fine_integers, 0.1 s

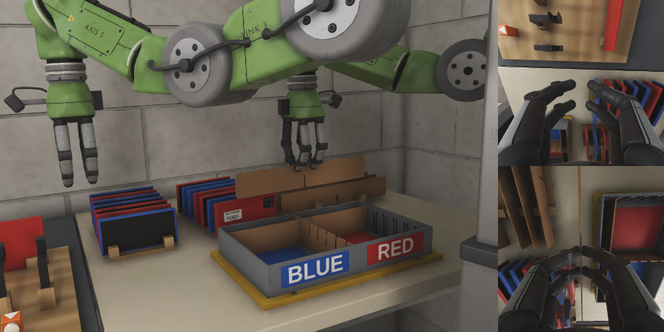R 374 -86 142, 1 -1 -100, -98 22 -1, 0, tips 18 -6 146, 18 7 146, -18 6 146, -18 -6 146. L 470 332 175, 0 0 -100, 98 -21 0, 16, tips 18 16 147, 18 -16 146, -18 -16 146, -18 16 146. Base. Camera -255 531 317, 78 -59 -20, -61 -79 -4
37444,-8576,14177,-19623,24504,-134,0,1844,-607,14565,1842,654,14564,-1842,625,14621,-1842,-638,14599,46991,33214,17519,-24449,-19715,54,1580,1845,1622,14656,1842,-1557,14624,-1842,-1561,14625,-1842,1559,14624,0,0,0

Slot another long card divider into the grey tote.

33195,-4979,13920,-19656,24552,35,0,1843,1257,13484,1842,-2229,12790,-1842,-2451,12646,-1842,2365,12681,46973,33206,17518,-24445,-19716,41,1635,1845,1547,14590,1842,-1544,14656,-1842,-1545,14657,-1842,1543,14656,11,3,-1
